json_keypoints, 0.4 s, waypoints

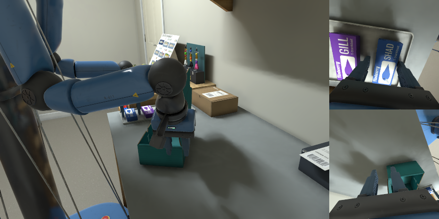R 470 -279 133, 8 33 -94, -97 25 0, 34. L 283 258 22, 0 0 -100, -97 -23 0, 70. Base. Camera 436 -778 449, 1 93 -38, 100 -4 -6
{"right": {"points": [460.3, -318.7, 245.6, 496.4, -285.3, 132.9, 443.9, -271.7, 133.1]}, "left": {"points": [282.5, 258.3, 142.2, 239.0, 247.8, 22.1, 326.6, 268.1, 22.3]}, "base": [0.0, 0.0, 0.000]}

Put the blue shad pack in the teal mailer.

{"left": {"points": [283.0, 258.3, 141.8, 242.8, 248.7, 21.8, 323.6, 267.4, 21.9]}, "base": [0.2, -0.1, 0.000]}
